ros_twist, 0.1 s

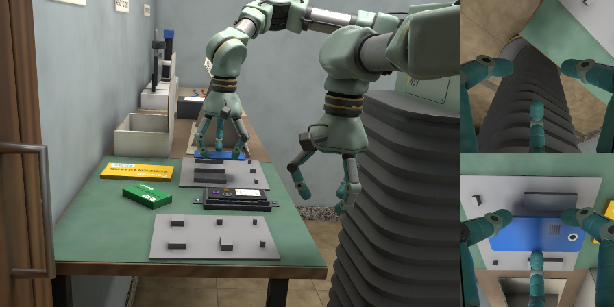R 527 -114 942, 0 0 -100, 87 -50 0, 63, tips 0 -40 146, 34 18 146, -34 20 146. L 360 216 966, 0 0 -100, 94 -34 0, 60, tips 0 38 140, 33 -19 140, -33 -19 140. Base. Camera 599 846 1235, -10 -95 -29, -99 8 7

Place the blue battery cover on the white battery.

right_twist: {linear: {x: -0.036, y: 0.225, z: 0.001}, angular: {x: 0.00, y: 0.00, z: 0.00}}
right_gripper: {position: 0.059}
right_thumb: {thumb_x: 0.000, thumb_y: 0.000, thumb_z: 0.000}
right_index: {index_x: 0.000, index_y: 0.000, index_z: 0.000}
right_middle: {middle_x: 0.000, middle_y: 0.000, middle_z: 0.000}
left_twist: {linear: {x: 0.000, y: 0.000, z: 0.000}, angular: {x: 0.00, y: 0.00, z: 0.00}}
left_gripper: {position: 0.059}
left_thumb: {thumb_x: 0.000, thumb_y: 0.000, thumb_z: 0.000}
left_index: {index_x: 0.000, index_y: 0.000, index_z: 0.000}
left_middle: {middle_x: 0.000, middle_y: 0.000, middle_z: 0.000}
cmd_vel: {linear: {x: 0.000, y: 0.000}, angular: {z: 0.00}}
